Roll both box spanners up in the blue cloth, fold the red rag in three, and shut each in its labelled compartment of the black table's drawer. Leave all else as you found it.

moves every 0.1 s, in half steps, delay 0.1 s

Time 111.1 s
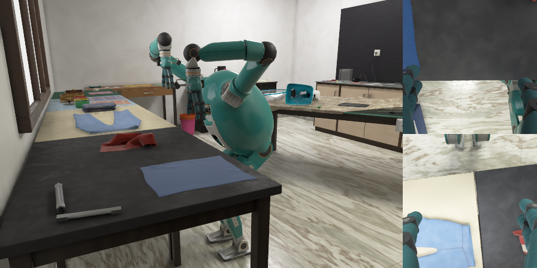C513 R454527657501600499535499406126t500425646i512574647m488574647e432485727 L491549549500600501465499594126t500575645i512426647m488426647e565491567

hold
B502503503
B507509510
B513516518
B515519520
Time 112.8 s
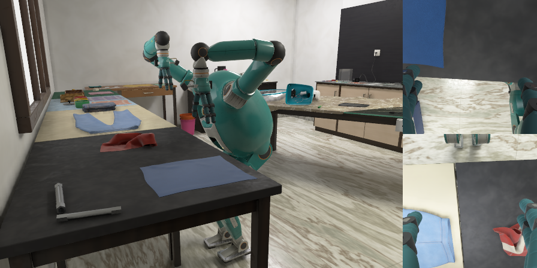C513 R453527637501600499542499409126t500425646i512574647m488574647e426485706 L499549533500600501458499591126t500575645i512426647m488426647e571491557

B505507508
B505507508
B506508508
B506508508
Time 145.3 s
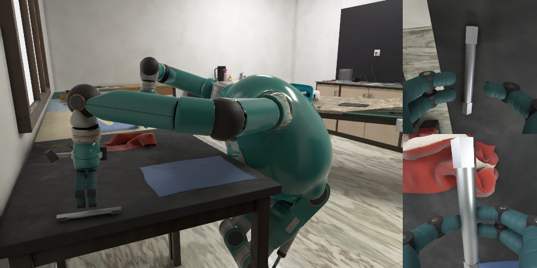C513 R442558547487599497596514523014t500483629i512514629m488514629e452511623 L433577411496600498474500597033t500525629i512476630m488476630e511528412

L500528500
L500520500
L500516498
hold
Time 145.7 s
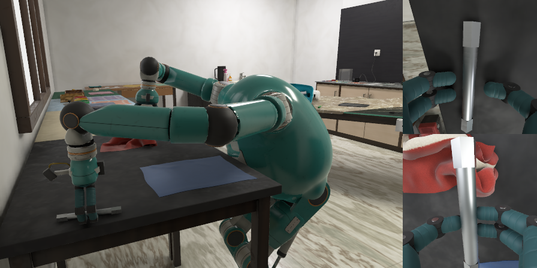C513 R442558547487599497596514523014t500483629i512514629m488514629e452511623 L433585411500600500475500597033t500525629i512476630m488476630e508532413

Li500500501m500500501
Lt500498499i500501500m500501500
Lt500493498i500506499m500506499
Lt500487495i500510497m500510497
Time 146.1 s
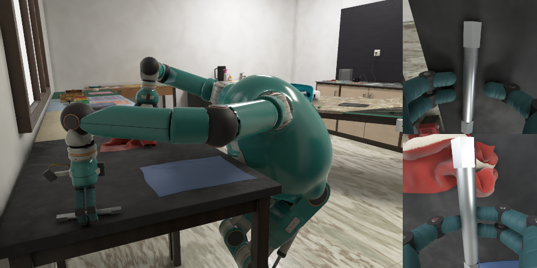C513 R442558547487599497596514523014t500483629i512514629m488514629e452511623 L433585411500600500475500597032t500525629i512476630m488476630e508532413

Lt500486494i500512496m500512496
Lt500489496i500510497m500510497
Lt500492497i500508498m500508498
Lt500491497i500509498m500509498
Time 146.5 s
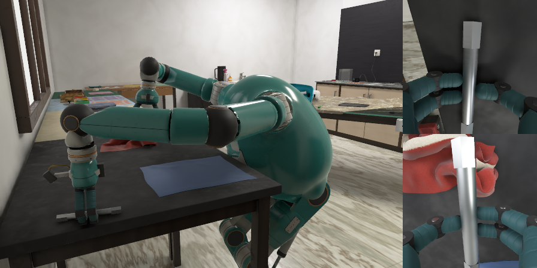C513 R442558547487599497596514523014t500483629i512514629m488514629e452511623 L433586411500600500475500597013t500514625i512484627m488484627e508532413

Lt500490496i500510497m500510497
Lt500490495i500511496m500511496
Lt500489495i500512496m500511496
L500496500
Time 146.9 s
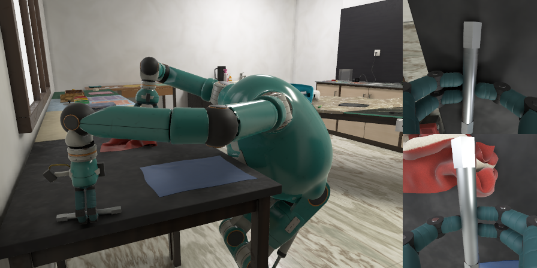C513 R442558547487599497596514523014t500483629i512514629m488514629e452511623 L433585411500600500475500597012t500514626i512485628m488485628e508532413

L500488500
L500478500t500487493i500512495m500512495
L500464500t500486491
L500442502
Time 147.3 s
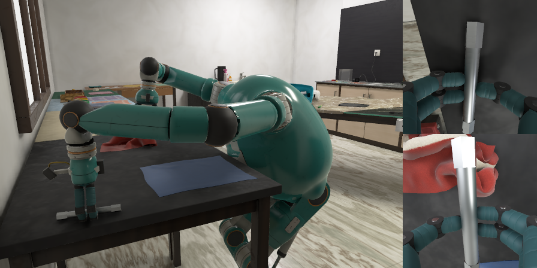C513 R442558547487599497596513523014t500483629i512514629m488514629e452511623 L433583411500600500475500597011t500515628i512487629m488487629e508531413

L500428504500498500500
R502498498 L499432520500488500500
R502498496 L497450538500478500500
R502498494 L494474560500464498500
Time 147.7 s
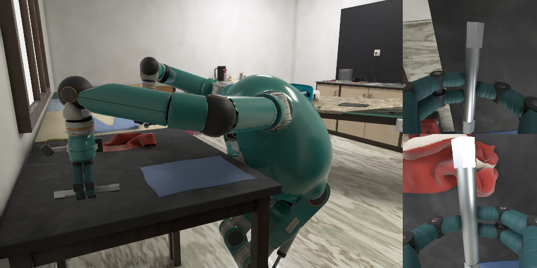C513 R442558547487599497596514523014t500483629i512514629m488514629e452511623 L433570413500600500471500596011t500515629i512487629m488487629e507526415

R502498494 L492490578500452498500
R504496494 L492494586500448500500
R504496494 L492494588500448500500
R504496492 L492496588500446500500
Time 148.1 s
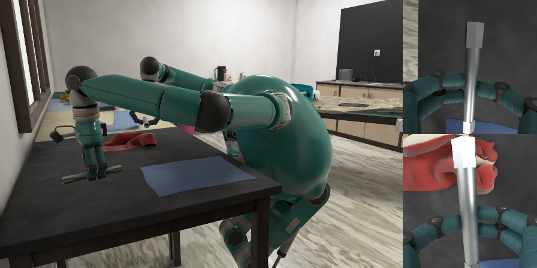C513 R443558546487599497596513523014t500483628i512514630m488514629e452510622 L432566428500600500442500582011t500515629i512487629m488487629e504524417

R504496492 L492496588500446500500t500485490m500510496e473492521
R504496492 L492496586500446500500
R504496492 L492494586500446500500
R504496492 L492496588502446500500
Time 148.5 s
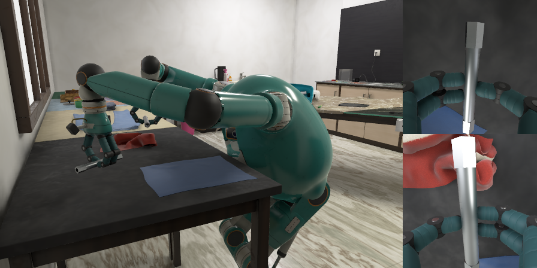C513 R444557544487599497596514523014t500483628i512515630m488515629e451510620 L430565447500600499415500553011t500514629i512487629m488486629e499523421

R504496492 L492496588502446500500
R504496492 L492496588500446500500
R504496494 L492494586500446500500
R504498494 L492494584502448500500
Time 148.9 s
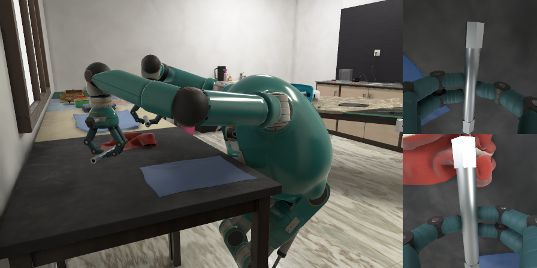C513 R445556542487599497596514523014t500483628i512515630m488515629e451509619 L429564466500600500401500516011t500514629i512487629m488486629e492523429

R504498494 L494496578502452498500
R504498494 L494496560500464500500
L497498538500476500500
R502498498 L500500518500488500500
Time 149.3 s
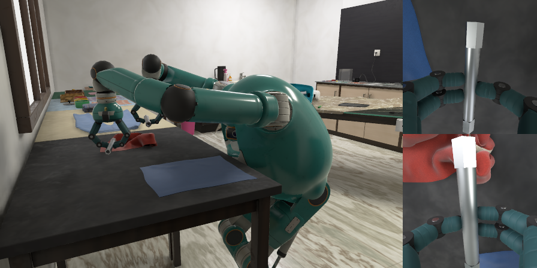C513 R446556541487599497596513523014t500483628i512515630m488515629e451509617 L427563482500600500402500482011t500514629i512487629m488486629e486522438

L500500504
hold
hold
B497502502
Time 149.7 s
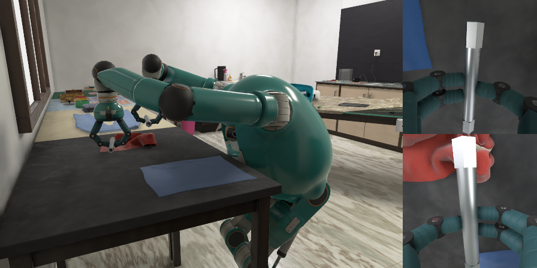C513 R446556541487599497596513523014t500483628i512515630m488515630e450509617 L427563484500600500403500477011t500514629i512487629m488486629e485522439

Lt500485489i500510496 B490507506
R502498500500498502500 B479514512
B469522517
Ri500489495m500490496 B461527521
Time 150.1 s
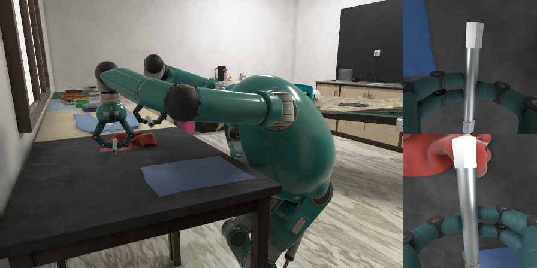C513 R450556538487599496596513525014t500483628i512515630m488515630e454509614 L432563481501600500403500475011t500514628i512486630m488486629e492522436

B456530524
B454531526
B455531526
B458528523
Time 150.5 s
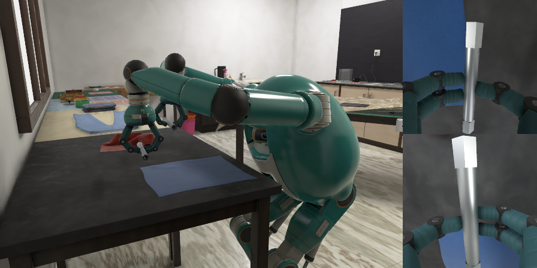C513 R472556522487599496594514532014t500484627i512515630m488515630e470509599 L459563464500600500405500469011t500514628i512486630m488486630e520522424

B466524519
Rt500512494i500487493m500487494 B475517514
Rt500505501i500492497m500492497 B486510509
Rt500504502i500493498m500493497
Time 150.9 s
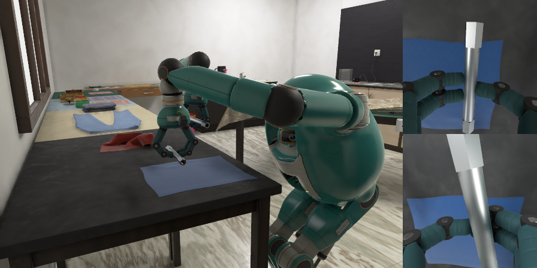C513 R492556511486599495592515537000t500495621i512506626m488506627e485509587 L482563452500600500407500463011t500514628i512486630m488486630e545522415

Rt500505501m500493498 B502498498
Rt500507498i500493497m500492497
Rt500507497i500492497m500492497
Rt500508496i500491496m500492496
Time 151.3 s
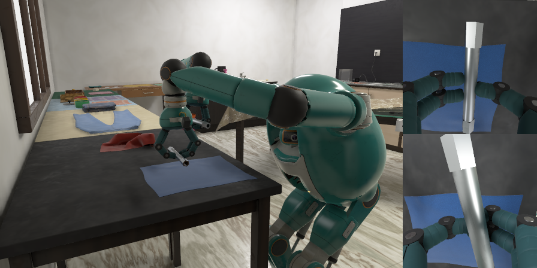C513 R492556511487599495592514538000t500497624i512503627m488503627e485509587 L482563452500600500407500463011t500514628i512486630m488486630e546522415

Rt500508496i500491496m500491496
hold
Rt500508495
Ri500491495
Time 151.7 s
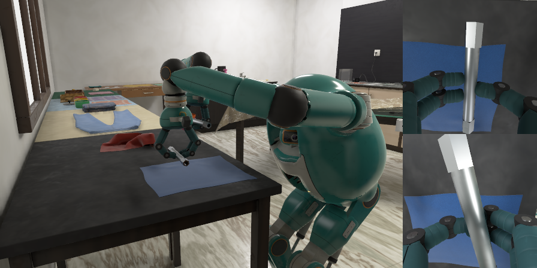C513 R492556511487599495592514538000t500497625i512502628m488502628e486509587 L482563452500600500407500463011t500514628i512486630m488486630e546522415

hold
Ri500492495
hold
R500500500
Rt500507494m500493495
Ri500493495
hold
L504498500
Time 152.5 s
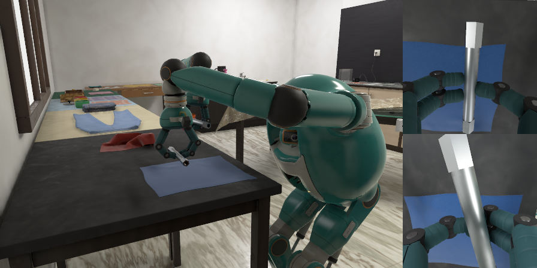C513 R492556511487599495592514538000t500497625i512501628m488501628e486509587 L482563452500600500407500463011t500514628i512486630m488486630e546522415

Rt500508495i500492495m500492495 L520496503498500502500e514486484
L540492503498500504500e531478473
R500500498 L560486504498498508500e545478459
R498502494t500509495 L574488504498498508500
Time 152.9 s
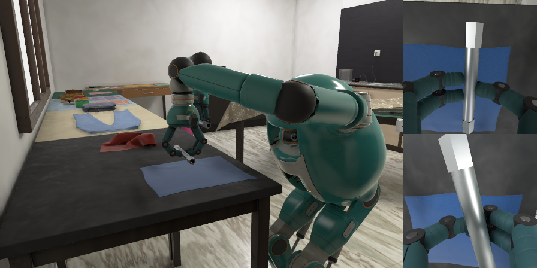C513 R492556511487599495592514538000t500497625i512501628m488501628e486509587 L488562452498600499407497463011t500514628i512486630m488486630e549519412

R493506480500502498500t500509494i500491494 L576484506496500508500
R485516468502502496500m500491494 L578486506496500506500
R477522455502502496500t500510494i500490494m500490494 L578486506498498508500
R475524447502502496500 L572486506498498508500
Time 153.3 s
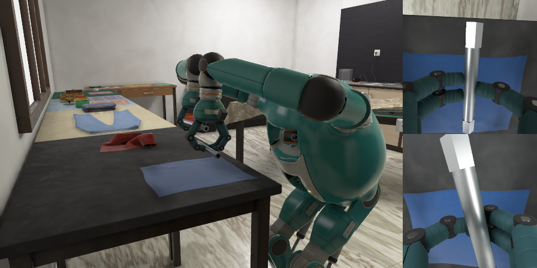C513 R490558505489599496592512537000t500498625i512501629m488501628e485510583 L505559453491600496408490462011t500514628i512486630m488486630e560517404

R476526441502504494500 L558490506498500504500
R474526441502504494500 L540492503498500502500
R474528443500504494500 L518496500
R474526443500502496500
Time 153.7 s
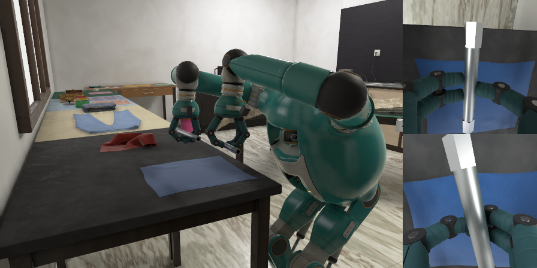C513 R484564493493600498594507535000t500498626i512501629m488501629e483514570 L516557454487599494409486462011t500514628i512486630m488486630e568515399

R474526443502502496500
R474526441502504496500 L500500500
R474528441500504496500e512512442
R475528447500502496500
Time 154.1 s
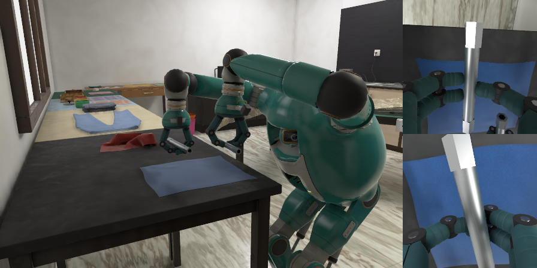C513 R479570480497600499595503532000t500498626i512501629m488501629e484519557 L516557454487599494409486462011t500514628i512486630m488486630e568515399

R479528455500502496500
R485530466500502498500
R492530482500502500500
R496528492
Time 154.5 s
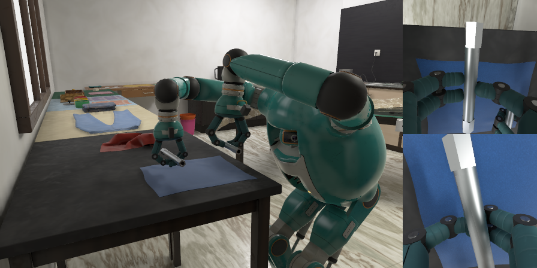C513 R475577472500600500595500531000t500498626i512501629m488501629e486522546 L516557454487599494409486462011t500514628i512486630m488486630e568515399

R498526498500500500500
R500522500
R502516500
R502512500t500509494i500491494m500491494
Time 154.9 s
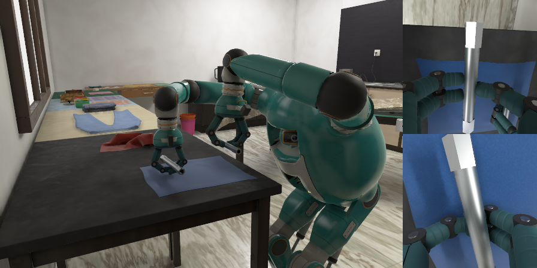C513 R474582471500600500595500531000t500498626i512501629m488501629e486525545 L516557454487599494409486462011t500514628i512486630m488486630e568515399

R500506500t500500499i500500498m500500498
Rt500486503i500514501m500514501
Rt500479504i500519502m500520502
Rt500480504i500516502m500518502
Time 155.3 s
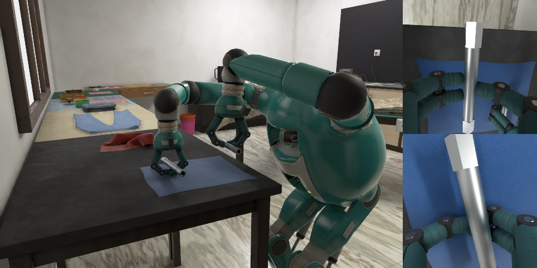C513 R474583471500600500595500531000t500491627i512508629m488508629e486526545 L516557454487599494409486462011t500514628i512486630m488486630e568515399

Ri500515501m500514501
Rt500495500i500511500m500510500
Ri500509499m500507499
hold
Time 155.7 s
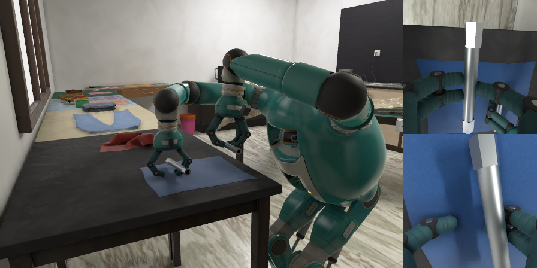C513 R474583471500600500595500531033t500476630i512526631m488526631e486526545 L516557454487599494409486462011t500514628i512486630m488486630e568515399

Ri500502499
Ri500499499m500499500
Ri500498499
Ri500497499m500498500
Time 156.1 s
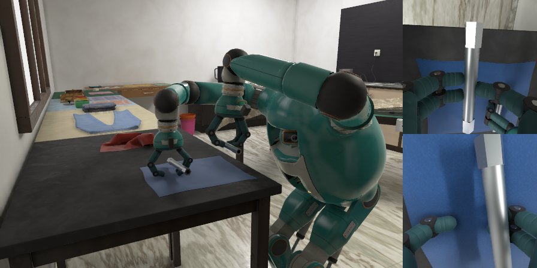C513 R474583471500600500595500531036t500475629i512529630m488528630e486526545 L516557454487599494409486462011t500514628i512486630m488486630e568515399

Ri500496500m500497500
Ri500496500m500497500
Ri500496500m500497500
Ri500497500
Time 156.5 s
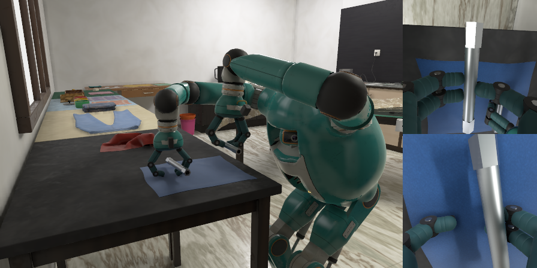C513 R474583471500600500595500531032t500475629i512525630m488525630e486526545 L516557454487599494409486462011t500514628i512486630m488486630e568515399

Rm500498500 Li500511494
hold
hold
Ri500499500
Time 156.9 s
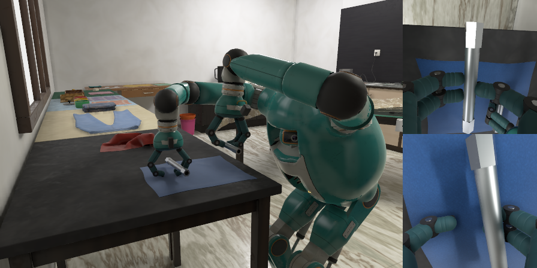C513 R474583471500600500595500531030t500475630i512523630m488523630e486526545 L516557454487599494409486462011t500514628i512486630m488486630e568515399

Rt500496500i500504500m500504500
R498498500i500505500m500505500
R494496498t500496500i500506500m500506500
R492494496t500495500i500508500m500509500
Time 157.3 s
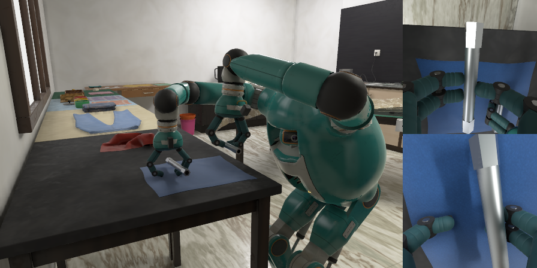C513 R474583471500600500595500531037t500472630i512527631m488526631e486526545 L516557454487599494409486462011t500514628i512486630m488486630e568515399

R494494496t500497500i500506500m500507500
R494496498t500493504i500511505m500511505
R494496498t500497502i500506503m500506503
R494496498t500495507i500507510m500507510
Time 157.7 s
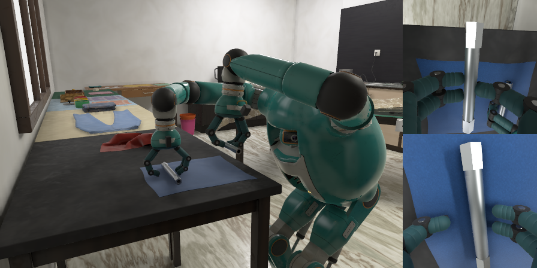C513 R473582470500600500595500531053t500466632i512536633m488537633e487526544 L516557454487599494409486462011t500514628i512486630m488486630e568515399

R494496498t500494508i500503507m500503507
Rm500501505
Rm500499502
Rt500499500i500499501
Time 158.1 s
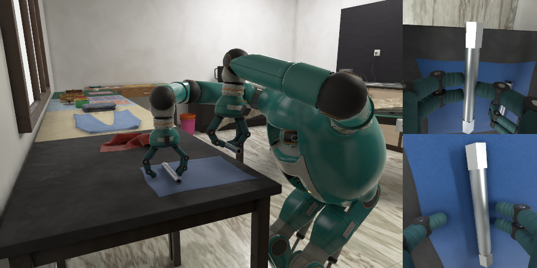C513 R472581470500600500595500531062t500461639i512540641m488541641e487526543 L516557454487599494409486462011t500514628i512486630m488486630e568515399

R498506500m500499501
R498502500t500497500i500500501
R498484500
R496466504m500499501
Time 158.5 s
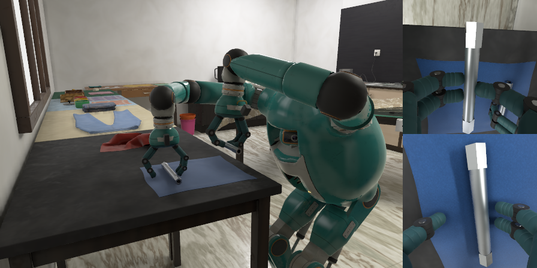C513 R472580470500600500595500531064t500459639i512540642m488540641e487525543 L516557454487599494409486462011t500514628i512486630m488486630e568515399

R485454520
R471456537500498500500m500500499e491470530 L496500504
R454466555500496500500i500500499m500500499 L482508512500500502500
R444478565500494500500 L463520523498500504500e470502517
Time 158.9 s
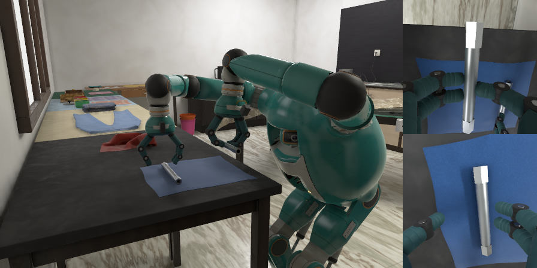C513 R467571475500600500595500532064t500458640i512540642m488539642e487521547 L515557454487599494409486462011t500514628i512486630m488486630e568515399

R440484570500494498500 L443532534498500506500
R440482572500494498500 L429540544498500508500
R442484572500494500500 L423544548496500508500
R444484569500494500500 L421542548496500508500
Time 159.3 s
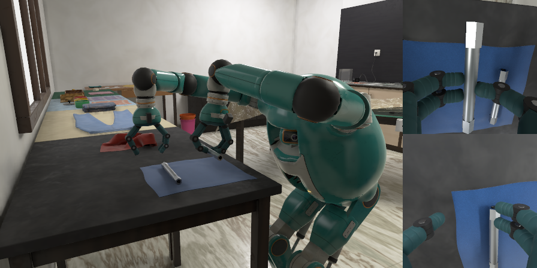C513 R454567491501600500593500536064t500459640i512540641m488539641e484519558 L502564462483598493409481462011t500514628i512486630m488486630e558517405

R454488555 L423544548498500508500
R469490537502498500500 L429544544498500508500
R486494518 L445542533498500508500
R496498506 L465538521498500506500
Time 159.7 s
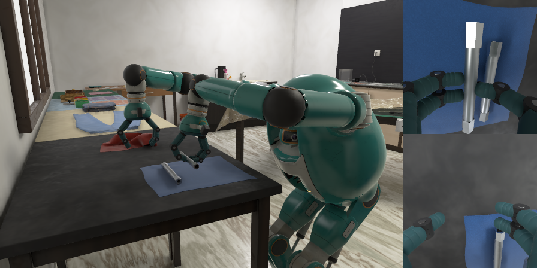C513 R446565501501600500592499539064t500459640i512540641m488540641e483519565 L486574472478597491410476462011t500514628i512486630m488486630e545523416

R500500500 L484532510
L496528502
L500522500
L500516500t500489493i500508497m500507498
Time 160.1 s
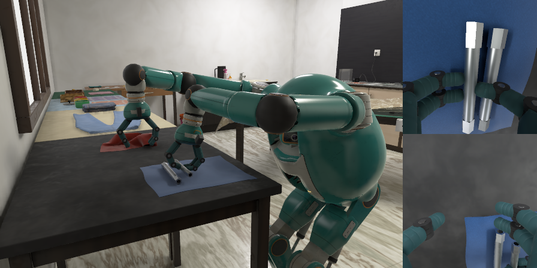C513 R446565501500600500592499539064t500459640i512540641m488540641e483519565 L483581474476597490411474462011t500514628i512486630m488486630e542527420

L500508500t500497498i500503499m500502499
Lt500501500i500499500m500499500
Lt500502500i500498500m500498500
Lt500503499i500497499m500497499
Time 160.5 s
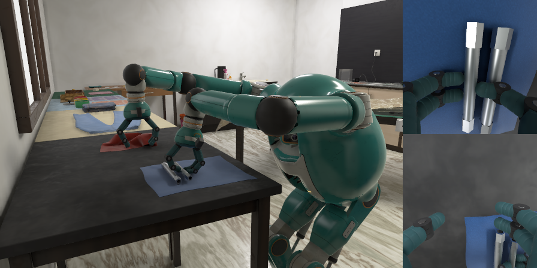C513 R446565501500600500592499538064t500459640i512540641m488540641e483519565 L483582474476597490411474463014t500515628i512485631m488485631e542528419

Lt500505500i500496500m500496500
Lt500507501i500494500m500494500
hold
Lt500504501
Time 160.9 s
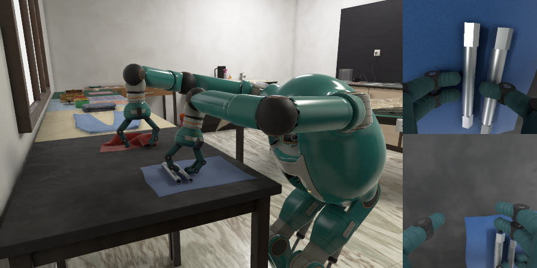C513 R446565501500600500592499538064t500459640i512540641m488540641e483519565 L483582474476597490411474463024t500521628i512480630m488480630e542528419

hold
Lt500502501
hold
hold
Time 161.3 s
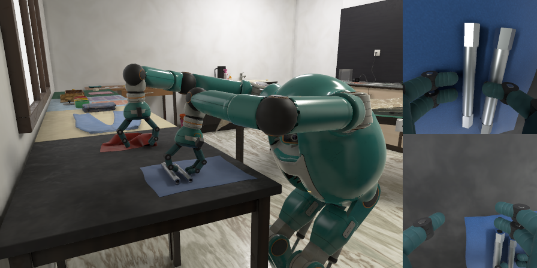C513 R446565501500600500592499538064t500459640i512540641m488540641e483519565 L483582474476597490411474463029t500524629i512478630m488478630e542528419

hold
L500482500
L498462496
R502500496 L493452480502500496500
